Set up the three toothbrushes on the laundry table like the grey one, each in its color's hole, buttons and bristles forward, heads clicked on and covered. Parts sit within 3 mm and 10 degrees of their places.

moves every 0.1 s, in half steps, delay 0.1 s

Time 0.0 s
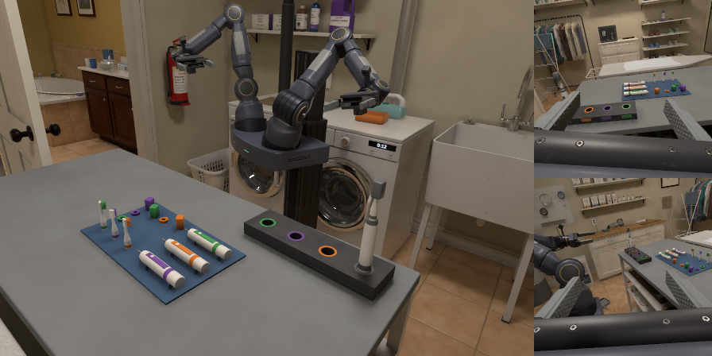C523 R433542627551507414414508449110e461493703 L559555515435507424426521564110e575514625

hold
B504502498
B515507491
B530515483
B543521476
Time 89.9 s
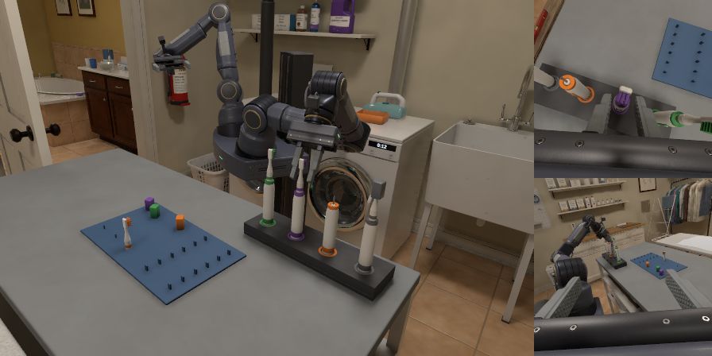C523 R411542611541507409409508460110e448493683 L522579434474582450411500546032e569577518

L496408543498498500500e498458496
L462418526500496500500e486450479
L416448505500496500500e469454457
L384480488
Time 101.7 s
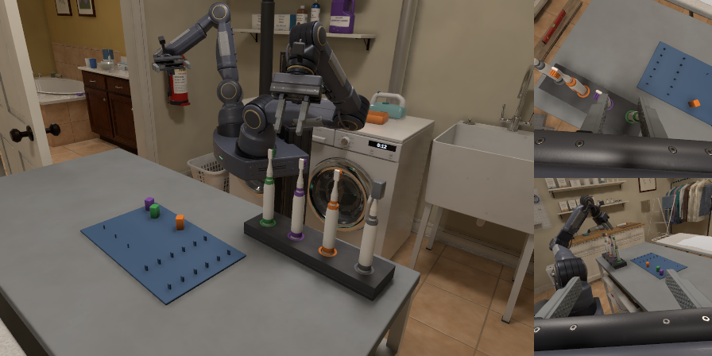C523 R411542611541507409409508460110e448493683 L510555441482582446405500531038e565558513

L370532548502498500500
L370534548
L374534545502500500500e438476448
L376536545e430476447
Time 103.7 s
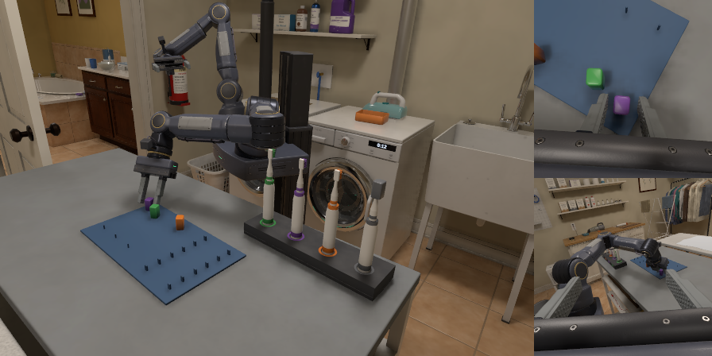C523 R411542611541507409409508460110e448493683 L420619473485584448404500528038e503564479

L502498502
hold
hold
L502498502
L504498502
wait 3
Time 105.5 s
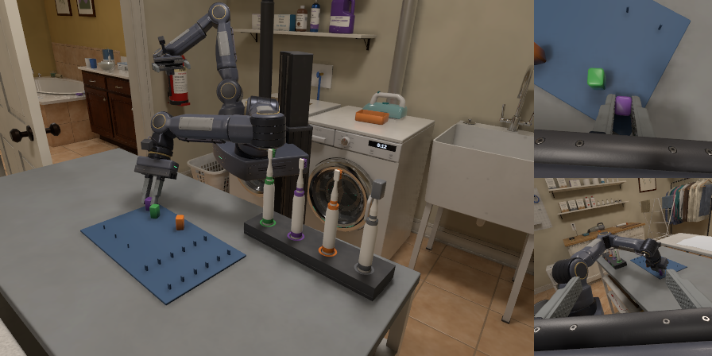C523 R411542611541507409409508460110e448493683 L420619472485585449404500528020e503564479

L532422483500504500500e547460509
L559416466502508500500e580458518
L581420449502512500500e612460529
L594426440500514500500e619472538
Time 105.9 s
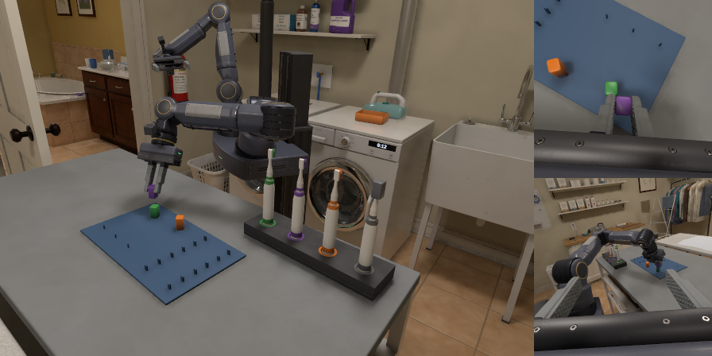C523 R410542611541507409409508460110e448493683 L426606469484585449405500530020e512556481

L604432435500514500500e621484546
L604438435500514500500e608494549
L606442435500514500500e600502552
L610446434500514500500e590510553
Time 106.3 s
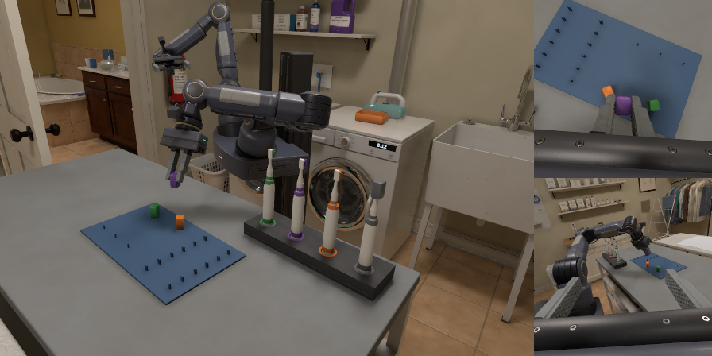C523 R411542611541507409409508460110e448493683 L446592456479585452408500540020e536552490

L614446438500514500500e580514552
L613448446498514500500e565516548
L616446454498514498500e557514546
L618448460500516498500
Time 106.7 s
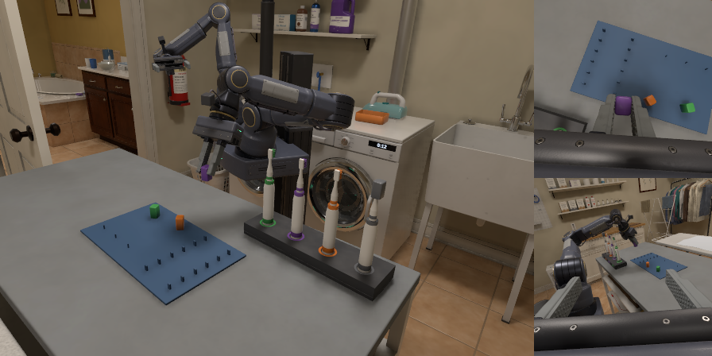C523 R411542611541507409409508460110e448493683 L469581443474585454413499549020e552555500

L621446467500516500500
L626446475498514500500
L625448485498514500500
L628448493498514498500
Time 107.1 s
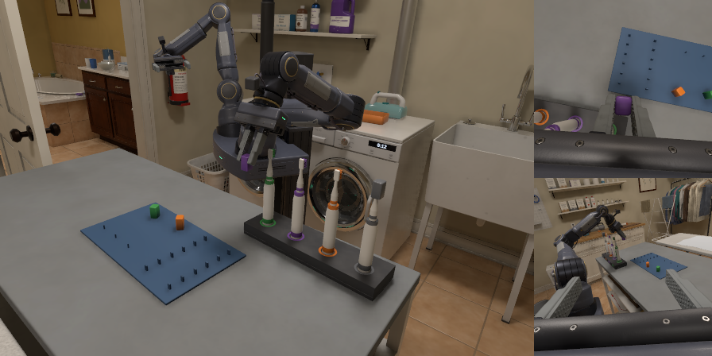C523 R411542611541507409409508460110e448493683 L493571436469585457418499558020e562557509

L619452502498514500500
L605458507498512500500e519500526
L581468508500510500500e509506511
L557478508e502506500
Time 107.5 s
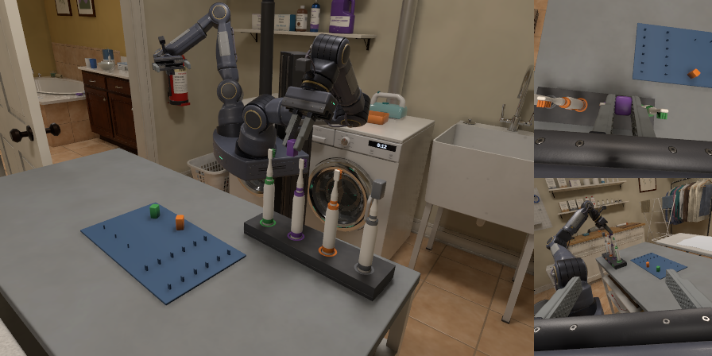C523 R411542611541507409409508460110e448493683 L518561436465584459424500565020e567556517

L531488505e500504498
hold
hold
hold
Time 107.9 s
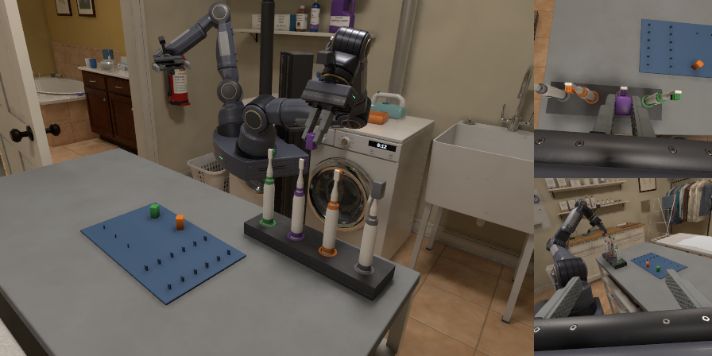C523 R411542611541507409409508460110e448493683 L526558436464584460426500567020e568557517

hold
hold
L498498502
L496498502
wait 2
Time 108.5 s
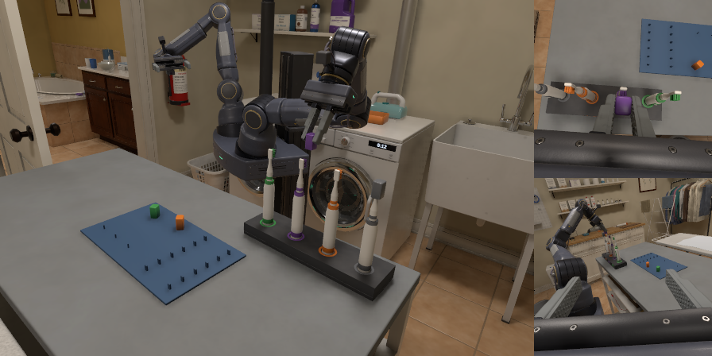C523 R411542611541507409409508460110e448493683 L525558436464584460426500567020e568557517

hold
L489502491
L480506482
L478510478500500498500
L482510484
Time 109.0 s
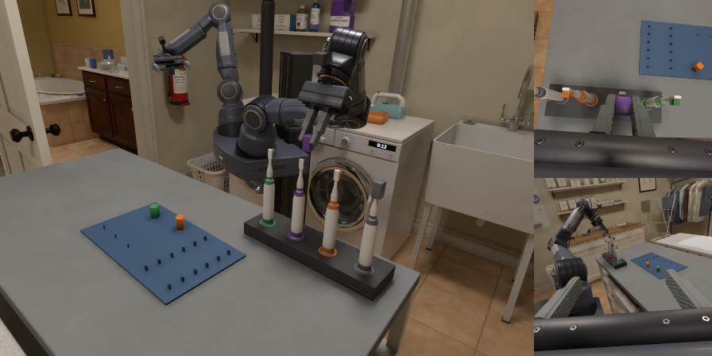C523 R411542611541507409409508460110e448493683 L523559434464585460426500567020e566557515

L491512493
L498518500498500500500
L500528502
L500536502
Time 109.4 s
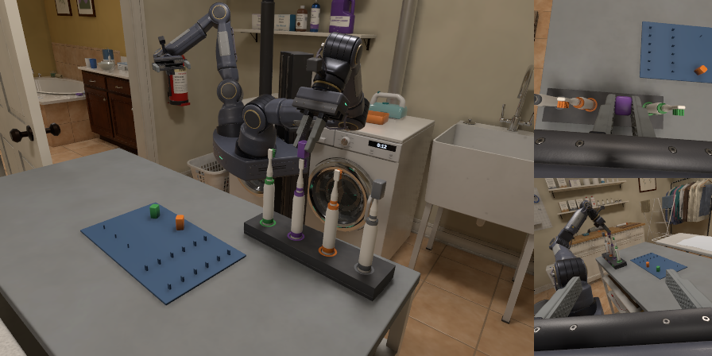C523 R411542611541507409409508460110e448493683 L521562432465585460426501567020e566559514

L498538502
L500536502
L500520502
hold
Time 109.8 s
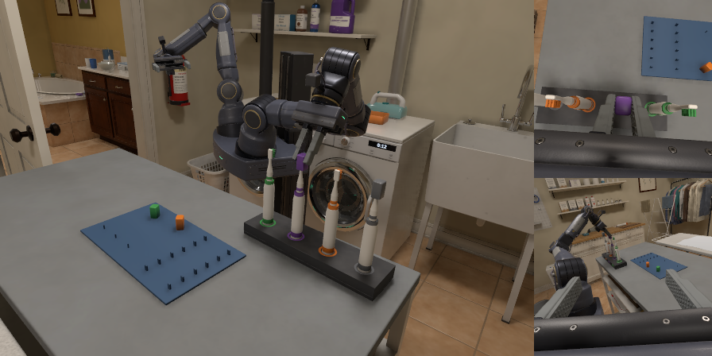C523 R411542611541507409409508460110e448493683 L521570432465584460426501567020e567564515

hold
hold
L500500502500500500517
hold
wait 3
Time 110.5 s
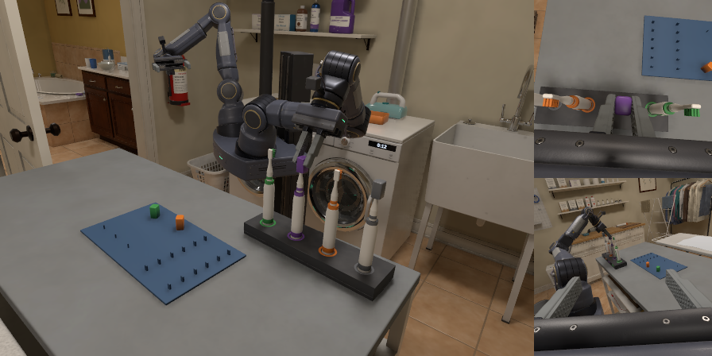C523 R411542611541507409409508460110e448493683 L521570432464584459426501567025e568565515

hold
hold
L500498502
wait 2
L507478511
L514452523
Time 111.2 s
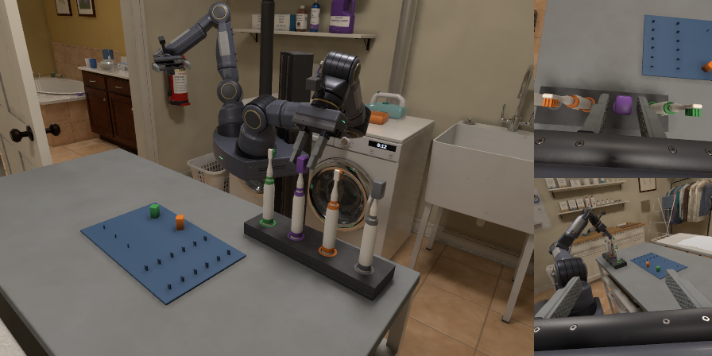C523 R411542611541507409409508460110e448493683 L521571432465584460426501567037e568565515

L511418531502496500500
L493408531502490500500
L445440532502486498500e487460495
L401492534502486498500
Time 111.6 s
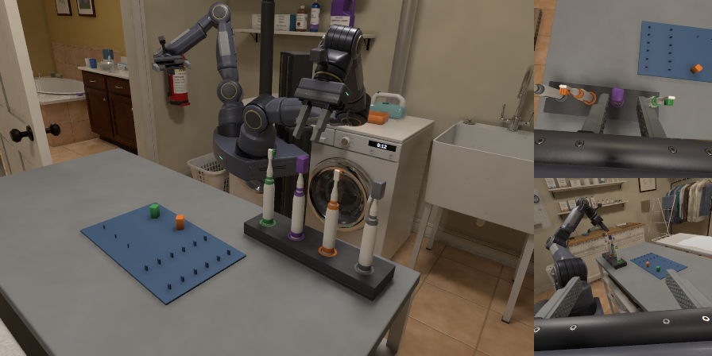C523 R411542611541507409409508460110e448493683 L522555438466585459423500563037e567556517

L377532533502486500500
L379546531500486500500
L375554533500486500500
L379554533502486500500
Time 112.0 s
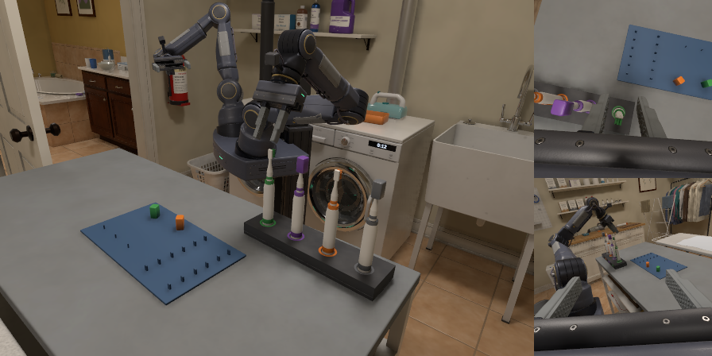C523 R411542611541507409409508460110e448493683 L498562444472585456417501555037e564554514

L381558533502486502500
L381558533500486502500
L385558532500486500500e438484446
L383560532500484500500
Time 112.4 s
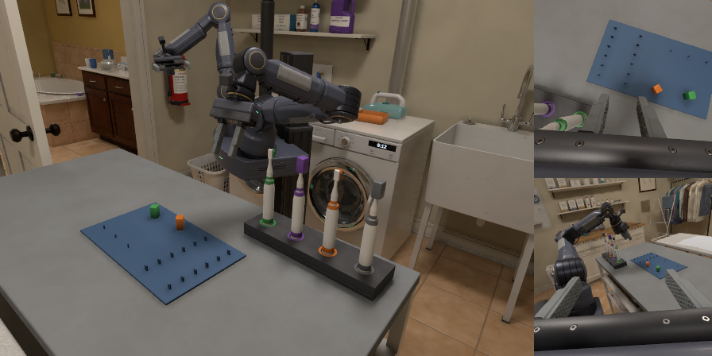C523 R411542611541507409409508460110e448493683 L473574450476586454411500546037e557550506

L383564532500484502500
L389564532500486502500
L392568529500486500500e399500442
L392574529500486500500e389514441
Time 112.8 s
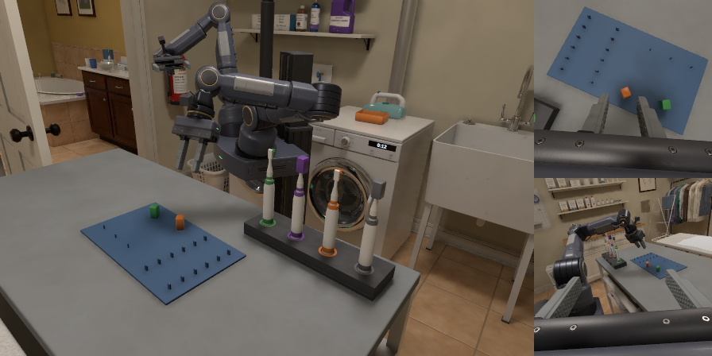C523 R411542611541507409409508460110e448493683 L450587456482586452407500537037e540547494

L398584529500484502500e390528447
L410590525500486502500e395538457
L438594519500488502500e420550468
L463592512498492500500e447556477
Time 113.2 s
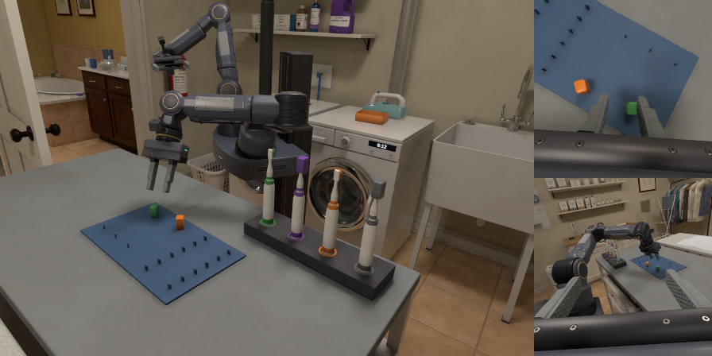C523 R410542611541507409409508460110e448493683 L430605461487586450404500527037e518551483

L485576508e474546487
L494552505
L500524502500500502500
hold
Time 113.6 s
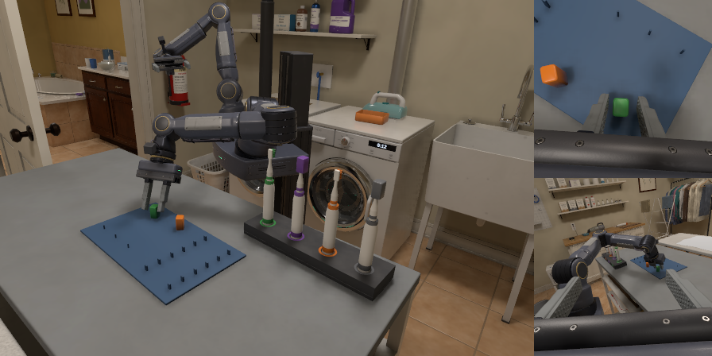C523 R411542611541507409409508460110e448493683 L426619462488585449403501524037e510560480

hold
hold
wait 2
L504498500
hold
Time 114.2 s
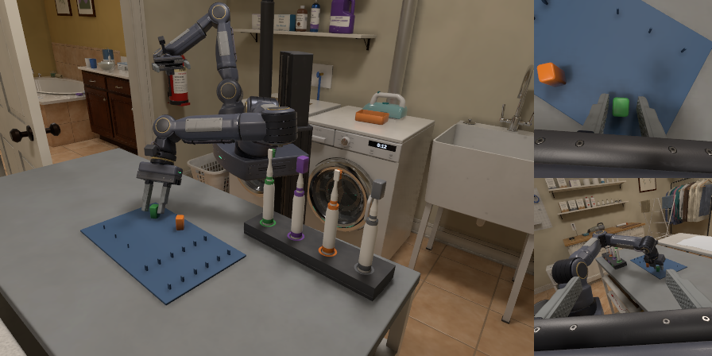C523 R411542611541507409409508460110e448493683 L426620462487585450403500524037e510561480

hold
hold
L502496502500500500481
hold
hold
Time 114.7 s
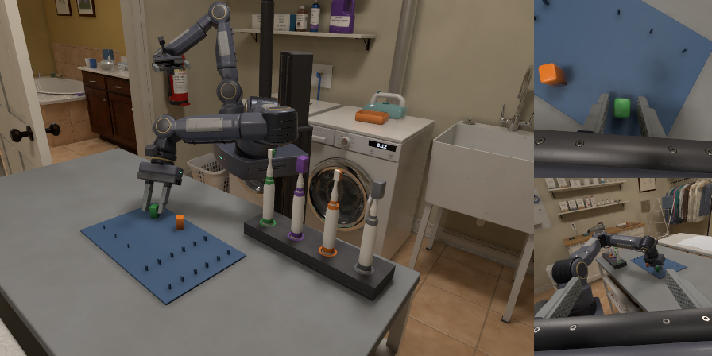C523 R411542611541507409409508460110e448493683 L427619462487585450403500524035e511561480

hold
hold
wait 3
L502474502
L508446501500502500500
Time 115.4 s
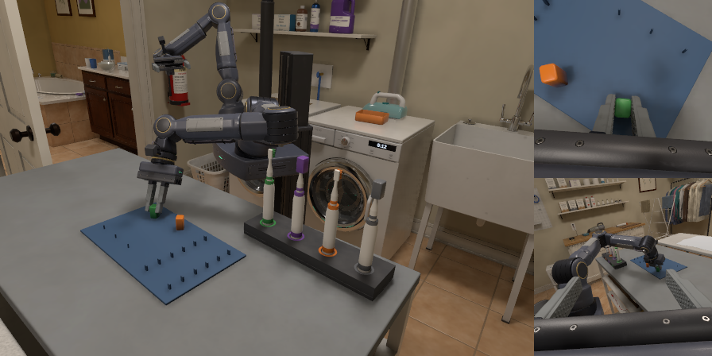C523 R411542611541507409409508460110e448493683 L427619462487586450403500524020e511561480

L532420499500506500500e540456516
L560412494502512500500e575452528
L585410489502516500500e605456541
L601414487502518500500e618464554
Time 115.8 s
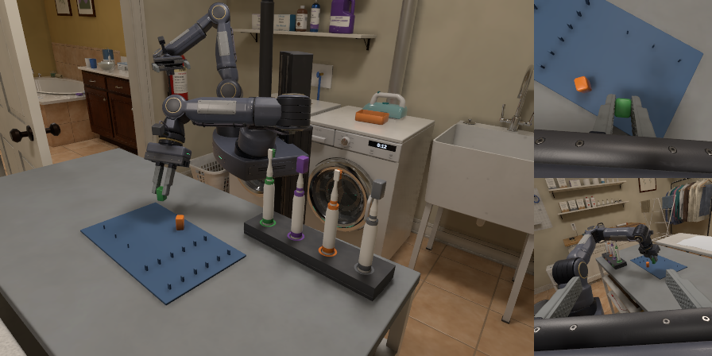C523 R411542611541507409409508460110e448493683 L435603461485586451405500530020e519552483

L611420486500520500500e621480564
L613426486500520500500e616492570
L617428486500520500500e608508573
L617430486500520500500e594520571
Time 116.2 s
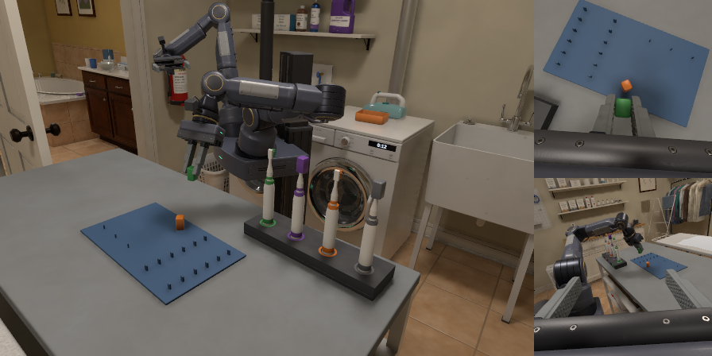C523 R411542611541507409409508460110e448493683 L457587458478586454410500543020e544548496

L619432484500520500500e581528568
L621434483500520500500e569530563
L621434483500520500500e558530558
L617434486498520500500e541524546
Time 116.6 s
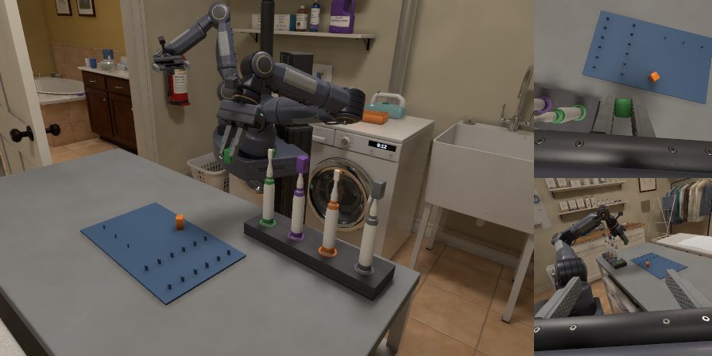C523 R411542611541507409409508460110e448493683 L482573455471586458417499556020e561552510

L609438487498518500500e527528529
L599444488498516500500e513524513
L575460490500510498500e504516502
L554472492500506498500e500512496
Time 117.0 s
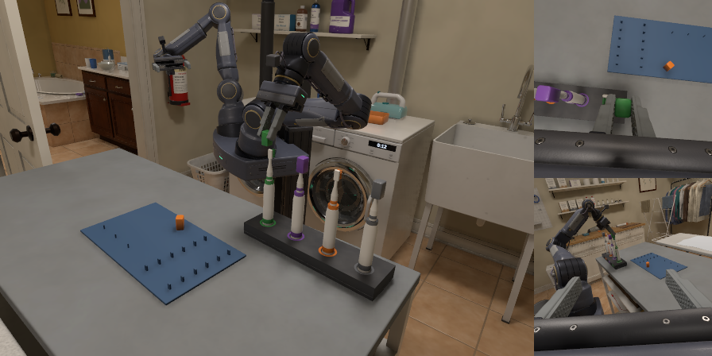C523 R411542611541507409409508460110e448493683 L503561452465585461424500566020e568558517

L526486495e500506498
hold
hold
hold
hold
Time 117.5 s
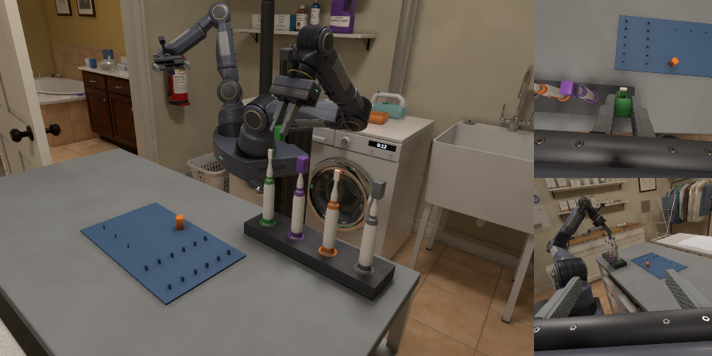C523 R411542611541507409409508460110e448493683 L508558451465585461426500567020e568560517

hold
L496498502
hold
hold
L500500500
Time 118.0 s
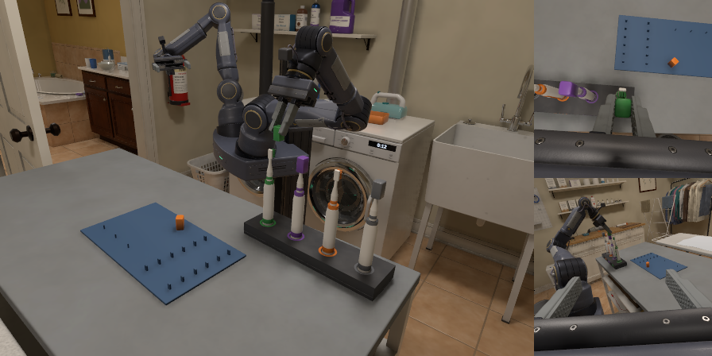C523 R411542611541507409409508460110e448493683 L508558451465585461425500567020e568559517

hold
L498500500
L491502491
L482504480
L480508478
L482510484
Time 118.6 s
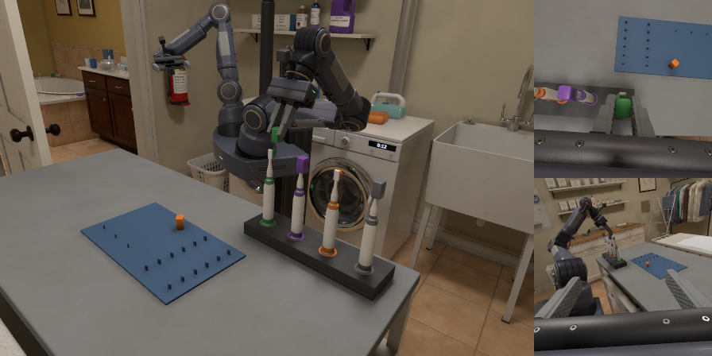C523 R411542611541507409409508460110e448493683 L506559449465585461425500567020e567559515

L491514493
L496518498
L500526502500500502500
L500534502
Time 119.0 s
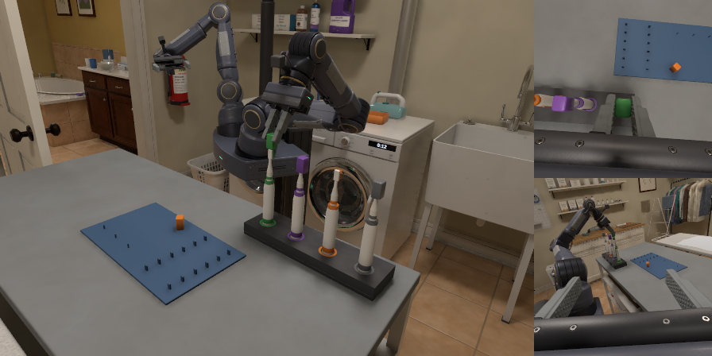C523 R411542611541507409409508460110e448493683 L504562446466586461425500567020e566560514

L500540502
L500536502
L500522502
hold
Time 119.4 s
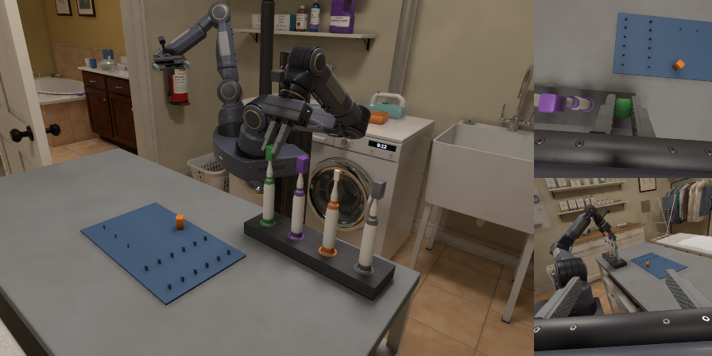C523 R411542611541507409409508460110e448493683 L504570446465585461425499567020e568566515

hold
hold
L500504500502500498517
hold
hold
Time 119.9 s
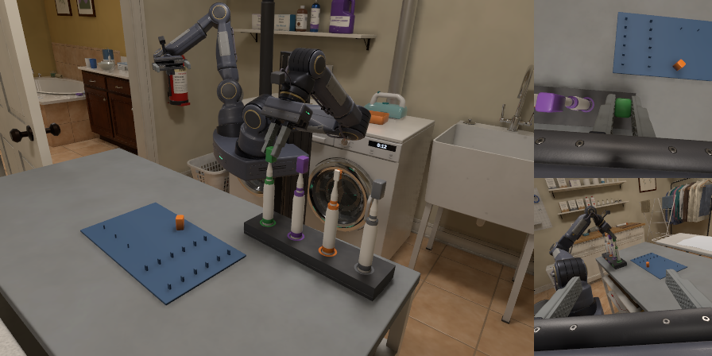C523 R411542611541507409409508460110e448493683 L504570447465585461425500567020e568566515

hold
hold
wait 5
L502498504
hold
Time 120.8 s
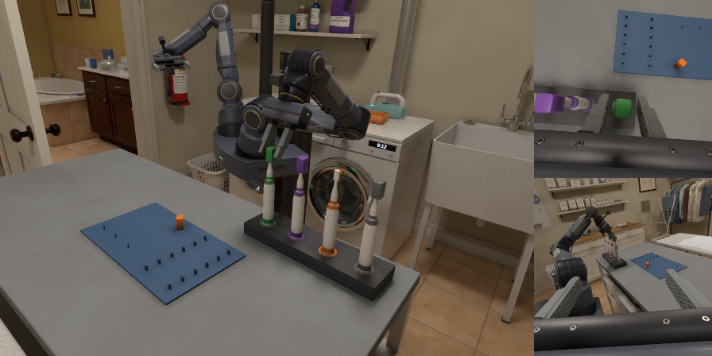C523 R411542611541507409409508460110e448493683 L504571446465586462425500567037e568566515

hold
hold
L509478511
L516454522500498500500
